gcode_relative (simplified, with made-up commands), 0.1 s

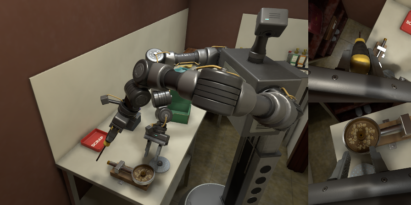R 497 85 134, 32 46 -83, 82 -57 0, 42. L 658 194 369, 46 -5 -89, -31 -94 -11, 29. Base. Camera 591 825 908, -11 -84 -53, -99 12 3

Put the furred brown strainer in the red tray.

T1 G91 G1 X10.8 Y9.8 Z-0.7 A0.3 B0.0 C2.7 S41.6
T2 G91 G1 X0.0 Y0.0 Z0.0 A0.0 B0.0 C0.0 S0.2
